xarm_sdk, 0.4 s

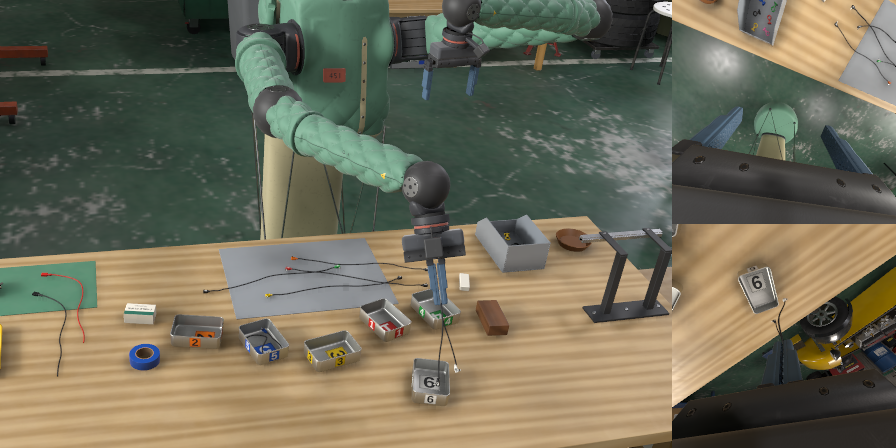R 1202 -265 204, 53 -1 -85, 41 88 25, 2. L 631 46 343, 0 0 -100, 0 -100 0, 110. Camera 2277 -999 1123, -77 37 -52, 38 92 8
right.set_servo_cartesian([1201.6, -265.1, 203.7, 163.7, 28.0, 147.0])
right.set_gripper_position(14)
left.set_servo_cartesian([630.6, 46.2, 343.1, -179.9, 0.1, 0.0])
left.set_gripper_position(850)

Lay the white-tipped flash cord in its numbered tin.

right.set_servo_cartesian([1208.4, -262.9, 204.4, 164.0, 28.7, 147.8])
right.set_gripper_position(31)
left.set_servo_cartesian([630.5, 46.3, 343.1, -179.9, 0.1, 0.0])
